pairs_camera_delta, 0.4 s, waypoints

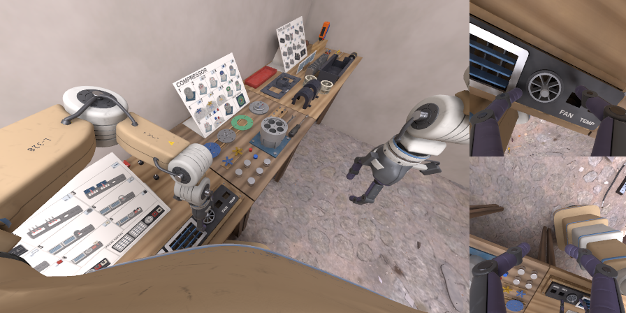R 323 82 428, 0 58 81, -28 78 -56, 50, tips 0 -34 146, 0 33 146. L -100 208 573, 0 57 82, 19 -81 56, 77, tips 0 48 146, 0 -46 147. Base. Camera 646, 0 -58 -81

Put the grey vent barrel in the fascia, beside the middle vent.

R: position x=+0 y=+0 z=+0 rotation rx=-0.4 ry=-0.2 rz=-0.4 grip=+1 thumb thumb_x=+0 thumb_y=+0 thumb_z=+0 index index_x=+0 index_y=+0 index_z=+0 | L: position x=-5 y=-12 z=-13 rotation rx=-0.5 ry=-0.3 rz=+0.4 grip=+17 thumb thumb_x=+0 thumb_y=+0 thumb_z=+0 index index_x=+0 index_y=-17 index_z=-2 | base forward=+0 left=+0 turn_left=+0.0
